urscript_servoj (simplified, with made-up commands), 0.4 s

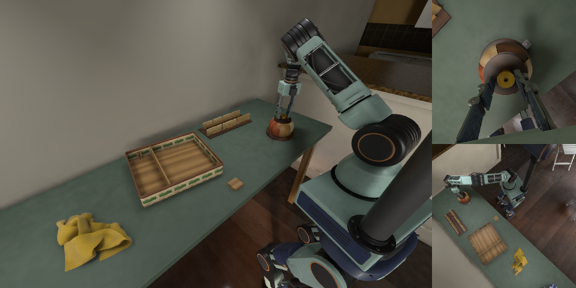R joints -8 57 -52 82 48 64 143, 563 -226 130, 0 0 -100, -26 -97 0, 44. Torso joints 369. Base. Camera -129 544 643, 72 -36 -60, -45 -89 -1
servoj([-0.1370, 0.9973, -0.9095, 1.4309, 0.8300, 1.1206, 2.4890])
rq_move(173)
set_torso([0.369])
set_base([0.000, 0.000, 0.0000])

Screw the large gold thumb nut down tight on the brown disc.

servoj([-0.0547, 0.9290, -0.7535, 1.4243, 0.6867, 1.0641, 1.7999])
rq_move(174)
set_base([0.000, 0.000, -0.0002])
